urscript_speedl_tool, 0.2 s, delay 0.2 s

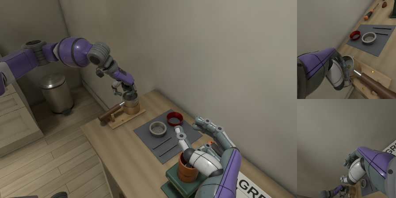R 76 277 227, -46 0 89, 87 17 46, 30, tips 15 24 124, 24 69 125, 6 70 125, -10 40 66. L -114 552 643, -15 99 -3, -97 -15 -19, 6, tips 18 -31 106, 18 -62 108, 6 -43 73, -10 -40 65. Base. Camera 646, 0 66 75, 100 1 0

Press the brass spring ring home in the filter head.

speedl(in_tool([0.000, 0.000, 0.000, 0.00, 0.00, 0.00]), a=5) # right
rq_move(175) # right
set_thumb([0.000, 0.000, 0.000]) # right
set_index([0.000, 0.000, 0.000]) # right
set_middle([0.000, 0.000, 0.000]) # right
set_ring([0.000, 0.000, 0.000]) # right
speedl(in_tool([0.003, 0.041, -0.069, 0.03, -0.01, -0.02]), a=5) # left
rq_move(238) # left
set_thumb([0.000, 0.000, 0.000]) # left
set_index([0.000, 0.000, 0.000]) # left
set_middle([0.000, 0.000, 0.000]) # left
set_ring([0.000, 0.000, 0.000]) # left
set_base([0.000, 0.000, 0.00])
